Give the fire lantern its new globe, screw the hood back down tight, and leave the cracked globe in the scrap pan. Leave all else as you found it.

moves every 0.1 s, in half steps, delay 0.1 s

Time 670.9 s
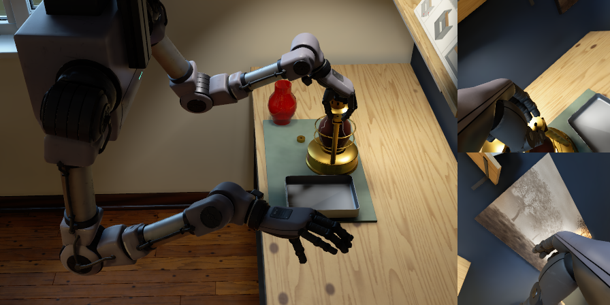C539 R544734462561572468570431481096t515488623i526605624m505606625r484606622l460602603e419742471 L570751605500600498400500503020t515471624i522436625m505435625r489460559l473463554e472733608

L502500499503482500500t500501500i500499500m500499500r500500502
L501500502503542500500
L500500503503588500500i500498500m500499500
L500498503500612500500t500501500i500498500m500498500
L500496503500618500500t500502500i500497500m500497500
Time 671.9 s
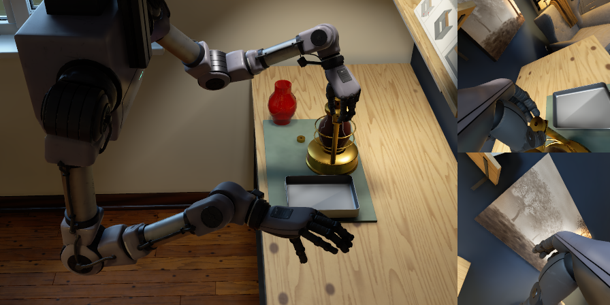C539 R544734462562572468570431481096t515488623i526605624m505606625r484606622l460602603e419742471 L570751606500600501450500587022t515472625i522434625m505435625r489460565l473463559e483722620

L500500500498496501500t500496499i500501500m500501499
L500500500500456500500t501490497i500503499m500503498r500500498l500500499
L498502501500412500500t501484496i500504498m500504497r500500497l500500497
L499502498500388500500t502485496i500505498m500505498r500500497
L502500496500382500500i499506498m500506498r500500497l500500498
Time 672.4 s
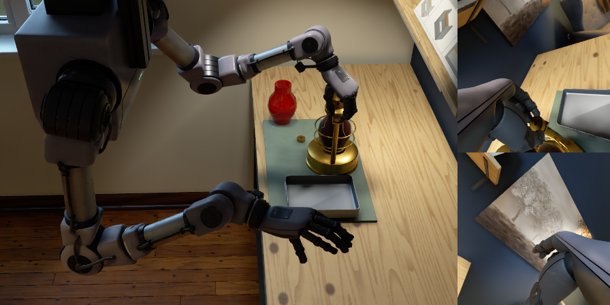C539 R544734462561572468570431481096t515488623i526605624m505606625r484606622l460602603e419742471 L570751606499600500421499561020t514470624i522434625m505436625r489460564l473462557e477725620

L502500496500380500500t503488497r500500497l500500498
L503500498500388497500t502491498i500505499m500504499
L503500498502432499500t500497499i500501500m500501500r500500501l500500501
L503500498502482499500t500499500i500499500m500499500r500500502
L502500499503542500500t500499500m500499500
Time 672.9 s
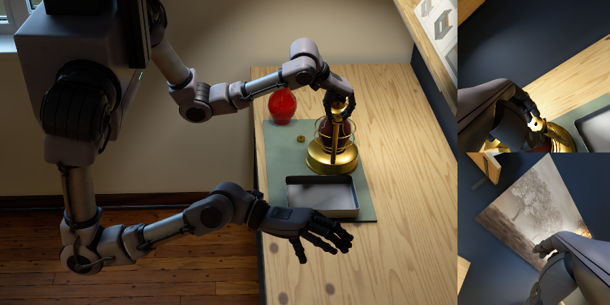C539 R544734462561572468570431481096t515488623i526605624m505606625r484606622l460602603e419742471 L570751606500600499401500483021t514472624i522435625m505436625r489460561l473463556e472735599

L500498500503588500500t501499500i500498500m500498500
L498498501500612500500t501500499i500498500m500498500
L498498501497616500500t500501499i500498500m500498499
L498500501497618500500
L501498502497610500500t500499501i500500501m500501501r500500504l500500503
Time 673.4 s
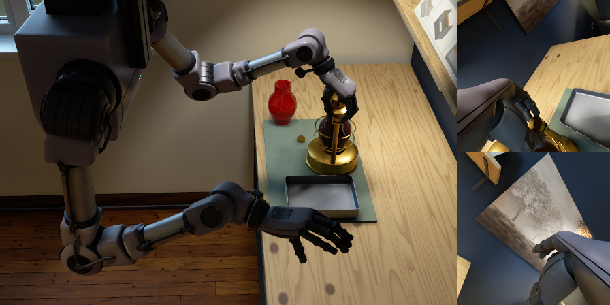C539 R544734462562572468570431481096t515488623i526605624m505606625r484606622l460602603e419742471 L570752605499600501420499560026t514473624i522432625m505433624r489460562l473462557e474728616

L503496500497570500500t501497500i500504500m500503501
Lt501496500i500504500
Lt500499500i500505500m500505500
L498500501500494500500i500502500m500501500
L500500500500456500500t501495499m500502499r500500499l500500499
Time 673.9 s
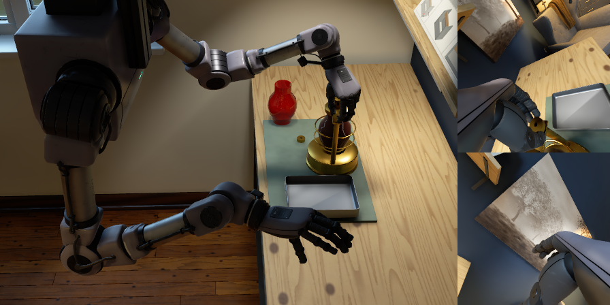C539 R544734462562572468570431481096t515488623i526605624m505606625r484606622l460602603e419742471 L570751606500600500450500587022t515473625i522435626m505436626r489460566l473462560e483721620

L500502500501414502500t501489497i500502499m500504498r500500497l500500498
L499502498500390500500t502486496i500505498m500506497l500500497
L500500497500382500500i499506498r500500497
L502500499502382499500i499507498m500506498r500500497l500500498
L502500499502392499500t501491498i500505499m500505499r500500498
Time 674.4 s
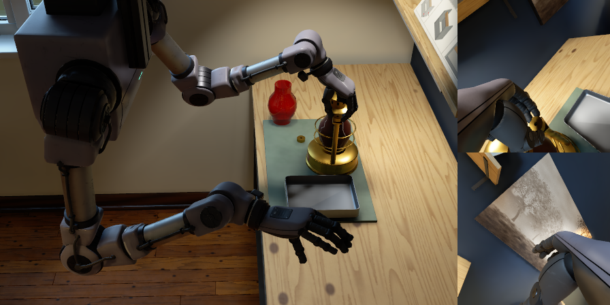C539 R544734462561572468570431481096t515488623i526605624m505606625r484606622l460602603e419742471 L570751606499600499403499523020t514470624i522434625m505436625r489460563l473462557e473730613

L502500499502432499500t500497500i500502500m500501500r500500501l500499500
L502500499502480499500t500500499i500499500m500499500r500500502l500500501
L500500500503542500500t501500500
L500500500501586502500t501500500i500498500m500499500
L500498503500612500500i500498500m500499500
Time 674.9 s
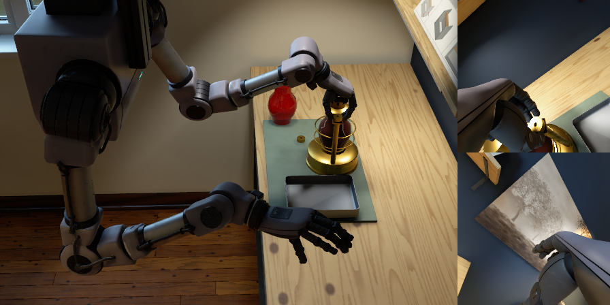C539 R544734462562572468570431481096t515488623i526605624m505606625r484606622l460602603e419742471 L570751605500600500400500502023t514472624i522434625m505434625r489460563l473462557e472734602

L500496503499618498500t500501500i500498500m500498500
L498498501497620500500i500499500
L500498500497608500500t500498500i500501500m500502500r500500503l500500503
L500498500497570500500t500495500i500504500m500505500
Li500504500m500505500
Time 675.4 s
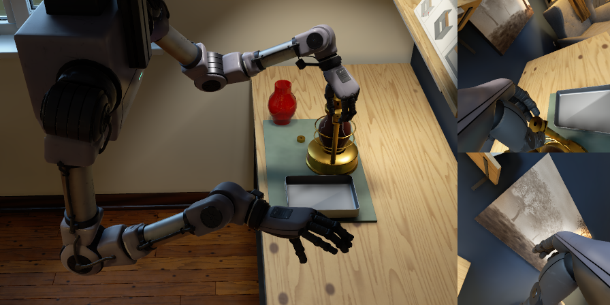C539 R544734462562572468570431481096t515488623i526605624m505606625r484606622l460602603e419742471 L570751606500600500446500584024t515473624i522432625m505434625r489460565l473462559e480723620

Lt501500500i500504500m500501500
L500500500500494500500t500498499i500501500m500502499
L502500499500456500500t501492498i500502499m500504498r500500499l500500499
L500502500500412500500t501487497i500504499m500506498r500500497l500500497
L499502498500388500500t501485496i500506498m500507497
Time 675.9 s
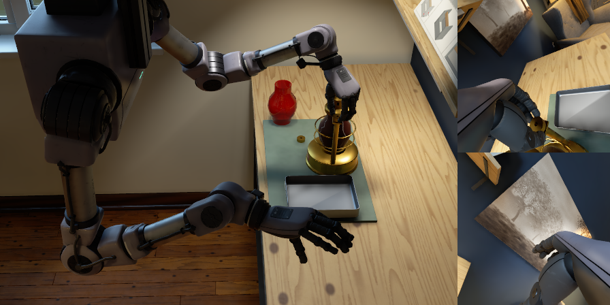C539 R544734462562572468570431481096t515488623i526605624m505606625r484606622l460602603e419742471 L570751606500600500434500575021t515472624i522435625m505436625r489460565l473462559e481723620

L502500499500386500500r500500497l500500497
L503500498500382500500r500500497
L502500499502392499500t501490497i500504499m500505498r500500498
L502500499502430499500t500496499i500501500m500502500r500500501l500500501
L502500499503482500500t501500500i500499500m500499500r500500502
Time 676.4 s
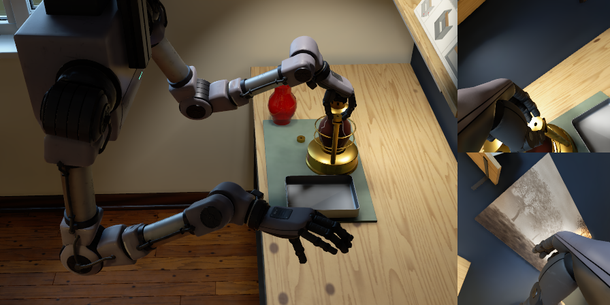C539 R544734462561572468570431481096t515488623i526605624m505606625r484606622l460602603e419742471 L570751605500600499401500487020t514471624i522436625m505436625r489460561l473462556e472734602

L501498502501542502500t501500500i500499500
L501498502501586502500t501500500i500499500m500499500
L500498503500610500500t500501500i500498500m500499500
L500498503499616498500t499502500i500497500m500497500
L498500501499620498500
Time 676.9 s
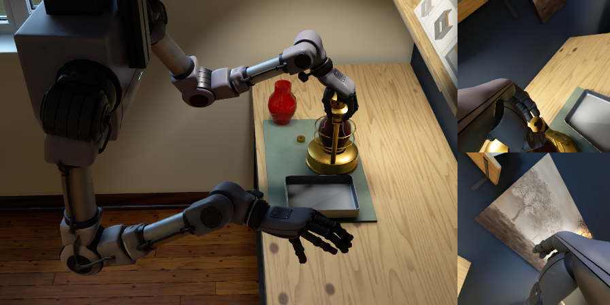C539 R544734462562572468570431481096t515488623i526605624m505606625r484606622l460602603e419742471 L570751606499600501409499541025t515473625i522433625m505434625r489460563l473462557e473731612

L498500501497612500500t500497500i500501500m500502500r500500503l500500503
L500498500497570500500t501494500i500504500m500505500
Lt501494500m500505500
Lt500499500i500504500m500505500
Lt500495499i500501500m500502499
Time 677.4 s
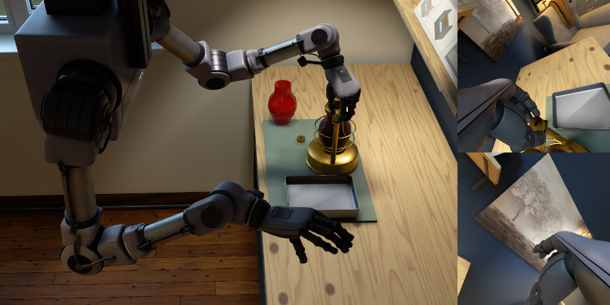C539 R544734462562572468570431481096t515488623i526605624m505606625r484606622l460602603e419742471 L570751606500600500450500587022t515472625i522434625m505436626r489460566l473462560e483721620

Lt501490497i500503499m500504498r500500498l500500498
Lt502484495i500505498m500505497r500500497
L500500500500492500500t502486496r500500497l500500497
L499500498500454500500t502486496i499506498m500507497r500500497
L500500497500414500500r500500497l500500498
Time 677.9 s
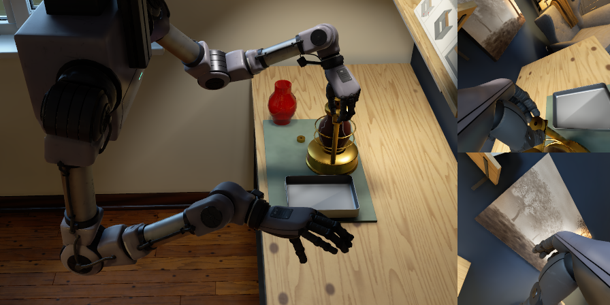C539 R544734462562572468570431481096t515488623i526605624m505606625r484606622l460602603e419742471 L570751606500600500446500584020t515470624i522434625m505436625r489459563l473462557e483722620

L500500497500390500500r500500497l500500498
L500500497500384500500
L502500499500382500500r500499497l500499498
L502498499502392499500t501490497i500505499m500505498
L502498499502432499500t500497500i500502500m500502500r500500501l500501500
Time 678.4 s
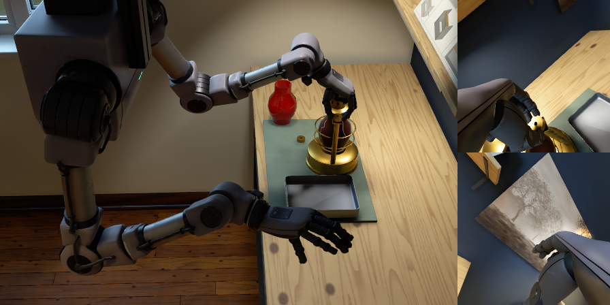C539 R544734462561572468570431481096t515488623i526605624m505606625r484606622l460602603e419742471 L570751606499600499400499502019t515470624i522435625m505436625r488459558l473462554e472733608

L502498499502482499500t500501500i500499500m500499500r500501502l500501501
L501498502503542500500
L500500500503588500500i500498500m500499500
L498498501500610500500t501500500m500499500
L500498500498614501500t500502500i500497500m500497500
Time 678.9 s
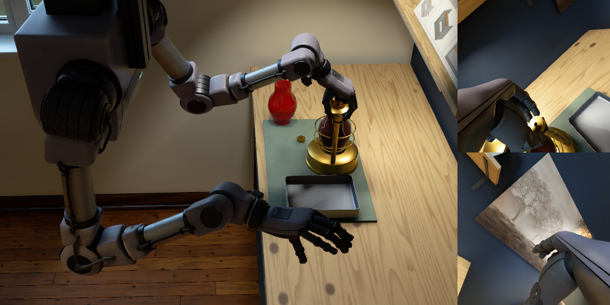C539 R544734462562572468570431481096t515488623i526605624m505606625r484606622l460602603e419742471 L570751606500600501402499522024t515472625i522433625m505434625r489460559l473462554e472733607

L500498500497620500500i500498500
L500498500497610500500t500497500i500501500m500502500r500500507l500500505
L498498501497570500500t500494500i499505500m500505500
Lt500494500i500504500m500505500
L500500500498506501500t500500499i500504501m500501500r500500501
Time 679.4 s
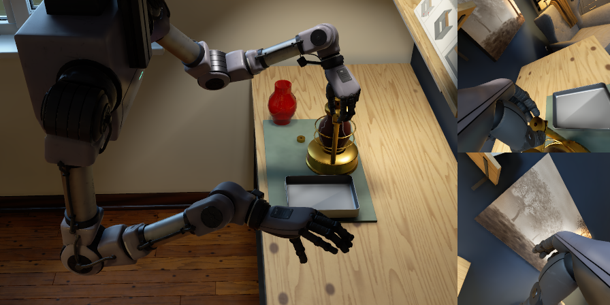C539 R544734462562572468570431481096t515488623i526605624m505606625r484606622l460602603e419742471 L570751606500600500450500587022t515472625i522434625m505435626r489460566l473462559e483722620

L500500500500496500500t500500499i500504500m500500499
L500502500500456500500t500496499i500500499m500502499
L500502500500412500500t500490498i500501499m500504499r500500499l500500499
L500502500500388500500t501486497i500504499m500506498r500500497l500500497
L502500499500382500500t502485496i499507498m500509497
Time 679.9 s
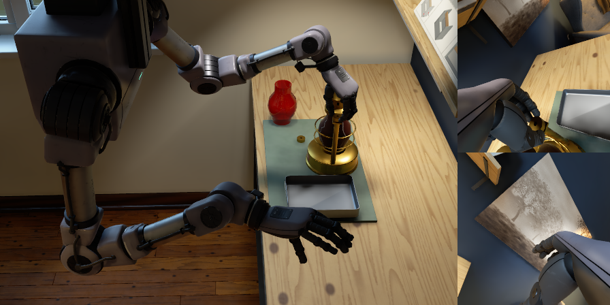C539 R544734462561572468570431481096t515488623i526605624m505606625r484606622l460602603e419742471 L570751606499600500421499561021t515470624i522434625m505434626r489460565l473462559e477725620

L502500499500382500500r500500497l500500498
L502500499502390499500t501489497i500505499m500506498l500500499
L502500499502430499500t500496499i500501500m500502499r500500501
L503500500502482499500t499500500i500499500m500499500l500500501
L501500502503542500500t501500500m500499500
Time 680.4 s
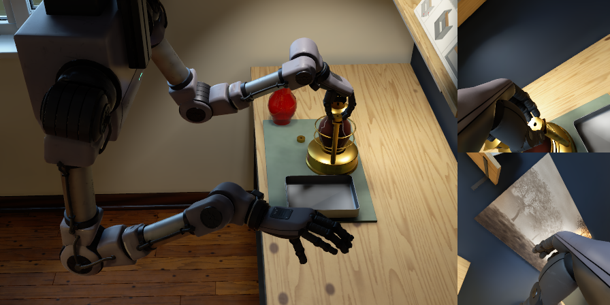C539 R544734462562572468570431481096t515488623i526605624m505606625r484606622l460602603e419742471 L570751605500600499401500483021t514471625i522435625m505434625r489460563l473462556e472735599

L498498501503586500500t501500500i500498500m500499500
L500498503500610500500i500498500m500498500
L500498503500618500500t499503499i500496500m500497500
L501498502497620500500m500497500
L500498500497612500500t500497500i500502500m500503500r500500502l500500502
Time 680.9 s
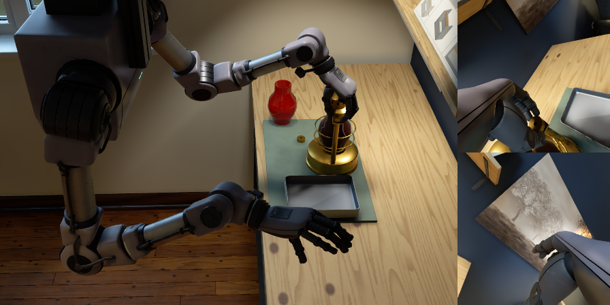C539 R544734462562572468570431481096t515488623i526605624m505606625r484606622l460602603e419742471 L570751606499600501419499559027t515473624i522431625m505431626r489460564l473462557e474728616

L500498500497572500500i500504500m500505500
L500498500i500504500m500506500l500500502
L499500498498506501500t500501500i500504500m500506500
L500500500500496500500i500502500m500501499
L500500500500456500500t501493498m500503498
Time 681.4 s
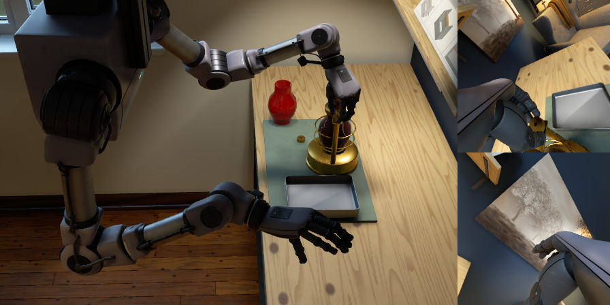C539 R544734462562572468570431481096t515488623i526605624m505606625r484606622l460602603e419742471 L570751606500600500451500587023t515473625i522435625m505436626r489460566l473462560e483721620

L497502500500412500500t501486497i500502499m500504498r500500497l500500498
L499502498500388500500t502484496i500505498m500506498
L500500497500384500500i500506498r500500497l500500497
L502500496499382498500t502487496r500500497
L502500496499390498500t501490498i500505499m500505499r500500498
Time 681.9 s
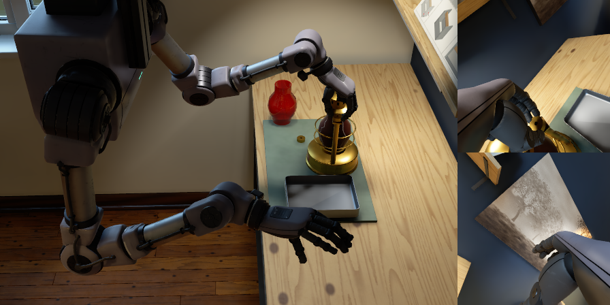C539 R544734462561572468570431481096t515488623i526605624m505606625r484606622l460602603e419742471 L570751606499600500403499524020t514470624i522435625m505436625r489460562l473462557e473730613

L500500497502430499500t500497500i500501500m500501500r500500501l500500501
L502500499503482500500t501500500i500499500m500499500
L500500500503542500500t501500500
L500500500500586500500i500498500m500499500
L498498501500610500500t500500499m500499500
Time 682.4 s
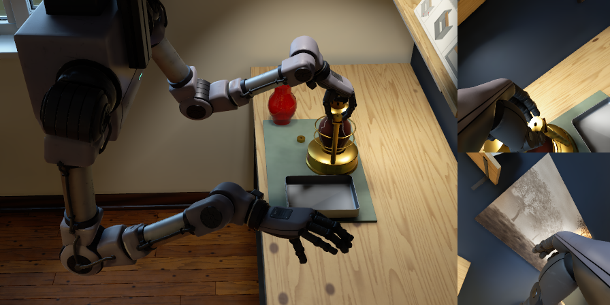C539 R544734462562572468570431481096t515488623i526605624m505606625r484606622l460602603e419742471 L570751605500600500400500504023t514473625i522434625m505435626r489460563l473462557e472734602

L500498500500616500500t500502500i500497500m500497500
L500498500497616500500
L500498500497610500500t501498500i500502500m500503499r500500503l500500502
L501498502497570500500t501494500i500504500m500506500
L500498500497526500500t501494500i500504500
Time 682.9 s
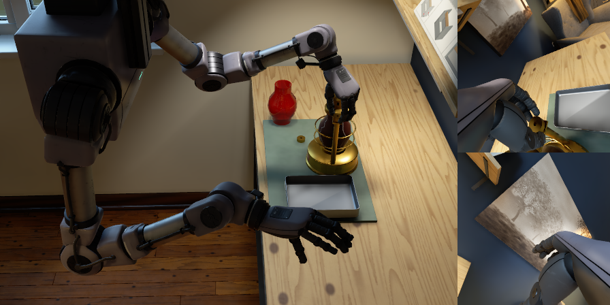C539 R544734462562572468570431481096t515488623i526605624m505606625r484606622l460602603e419742471 L570751606500600501447499585024t515473625i522432625m505434625r489460564l473462559e481723620

Lt500499500i500504500m500499500r500500501
L497500500500494500500t500497499i500501500m500502499
L499502498501456502500t501493498i500502499m500506498
L499502498501412502500t501488497i500504499m500508498r500500497l500500497
L499502498500388500500i500505499
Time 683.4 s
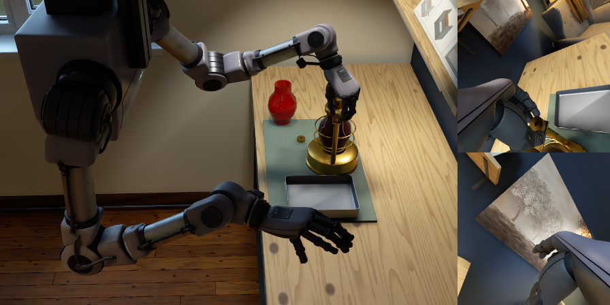C539 R544734462562572468570431481096t515488623i526605624m505606625r484606622l460602603e419742471 L570751606499600501435499576021t514471625i522434625m505436626r489460566l473462559e481723620

L500502497499382498500t502488497i500506499r500500497
L502500499499382498500t503487496m500508497r500500497l500500498
L502500499500390500500t502490498i500505499m500506498r500500498
L502500499502432499500t500496499i500501499m500502499r500500501l500499500
L502500499502482499500t499500500i500499500m500499500l500500501
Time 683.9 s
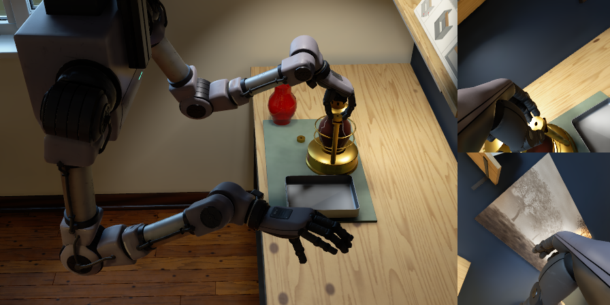C539 R544734462561572468570431481096t515488623i526605624m505606625r484606622l460602603e419742471 L570751606500600499401500487020t514471625i522434625m505437626r489460561l473462555e472734603

L500500500503540500500t501500500m500499500
L500500500503586500500t501500500i500498500m500499500
L500498500500608500500t500501500m500499500
L498498501498618501500t500503500i500497500m500497500
L498498501497618500500t499503499m500496499
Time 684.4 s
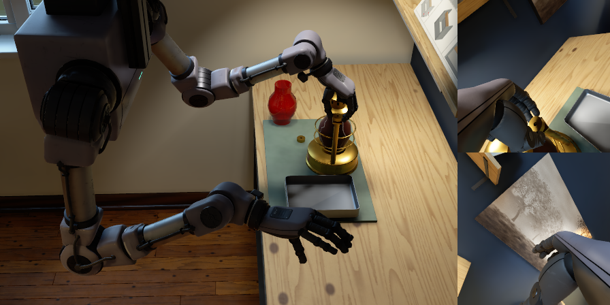C539 R544734462562572468570431481096t515488623i526605624m505606625r484606622l460602603e419742471 L570751605499600501409499542025t514473625i522432625m505434626r489460563l473462556e473731612

L500498500497610500500t501496499i500502500m500504499r500500503l500500503
L500498500497572500500t501494500i500505500
Lt501495500
Lt500501500i500505500m500499500
L500500500t500498500i500501500m500501500
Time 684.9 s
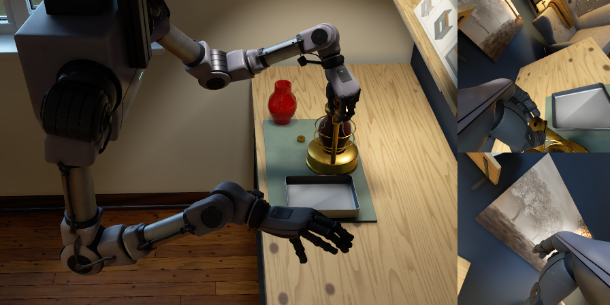C539 R544734462562572468570431481096t515488623i526605624m505606625r484606622l460602603e419742471 L570751606500600500451500587022t515472625i522435625m505435626r489460566l473462559e483721620

Lt501493498i500502499m500504498
Lt501489497i500503499m500506498r500500497l500500497
L500500500500492500500
L502500499500454500500i500504499m500506498r500500497
L502500499500412500500r500500497l500500498
L502500499500390500500l500500498
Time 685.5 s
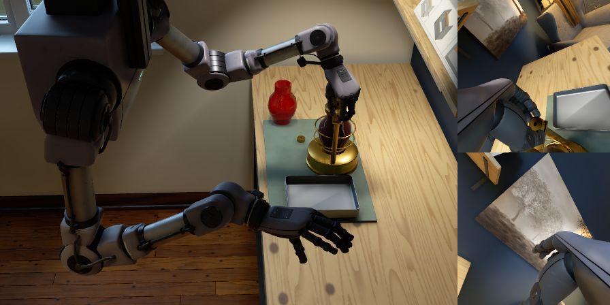C539 R544734462562572468570431481096t515488623i526605624m505606625r484606622l460602603e419742471 L570751606499600500440499580020t515471624i522436625m505435625r489460563l473462556e481723620

L502500499502386499500t501490498r500500497l500500498
L503500500502382499500t501489497i500505499m500507498r500499497l500499498
L503500500502392499500t500491498i500504499m500505498r500500498
L501500502502434499500t500497499i500501499m500502499r500500501l500500501
L501500502503484500500t500501500i500499500m500499500r500501502
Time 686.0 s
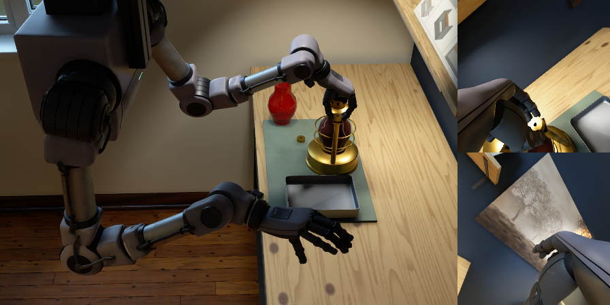C539 R544734462561572468570431481096t515488623i526605624m505606625r484606622l460602603e419742471 L570751605500600499400500493020t515471624i522436625m505436625r488459558l473461553e472734602

L500500503503542500500r500500502
L500498503501586502500i500499500m500499500
L498498504500610500500t500501500i500498500m500498500
L500496503500618500500t500502500i500497500m500497500
L497500500497618500500i500498500
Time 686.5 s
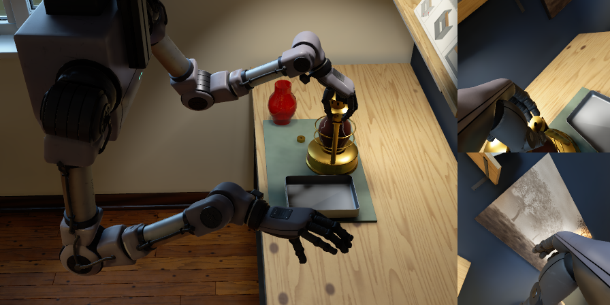C539 R544734462562572468570431481096t515488623i526605624m505606625r484606622l460602603e419742471 L570751606499600501405499533024t515473624i522433625m505434625r489459560l473462555e473731612

L499500498497610500500t500497500m500503500r500501506l500501505
L500498500497572500500t500494500m500505500
Lm500505500r500500504
L499500498498506501500t500499499m500501499
L500500500498494501500t500494498i500503499m500502498r500500499l500499499
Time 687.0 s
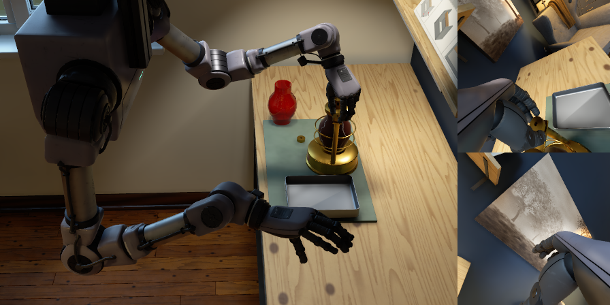C539 R544734462562572468570431481096t515488623i526605624m505606625r484606622l460602603e419742471 L570751606500600500451500587023t515471625i522431625m505435626r489460566l473463559e483721620

L500500500500456500500t501490497i500505499m500505498r500500497l500500498
L499500498500412500500t501491498m500504499l500500497
L499502496500388500500t501491498m500504499r500500497
L502500496499382498500t501490497i500504499m500505498r500500497l500500498
L502500496499382498500t502489497r500500497l500500498
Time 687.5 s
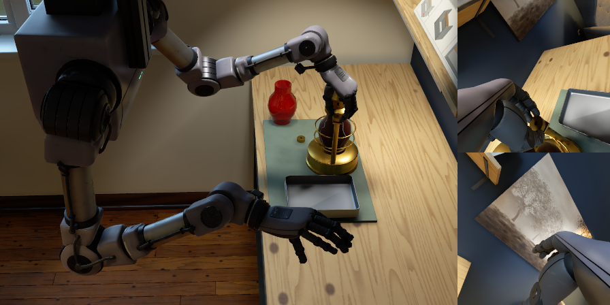C539 R544734462561572468570431481096t515488623i526605624m505606625r484606622l460602603e419742471 L570751606499600500415499552020t515470624i522434625m505436625r489460563l473463557e475728617

L500500497502392499500t502491498m500504499
L503500498502432499500t501497500i500501500m500501500r500500501l500500501
L503500498502480499500t500501500i500499500m500499500r500500502
L500500500501540502500
L500500500501586502500i500498500m500498500
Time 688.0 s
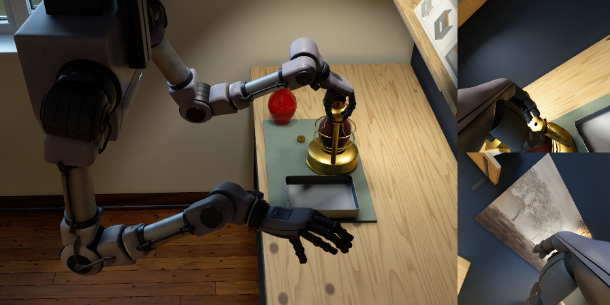C539 R544734462562572468570431481096t515488623i526605624m505606625r484606622l460602603e419742471 L570751606501600499401500484022t514472625i522434625m505436625r489460561l473463556e472735599

L498498501500610500500t501500500i500498500
L498498501499618498500t500502500i500498500m500498500
L498498501499618498500i500499500
L501498502497612500500t500498500i500500501m500501500r500500504l500500503
L501498502497570500500t500495500i500504501m500504500
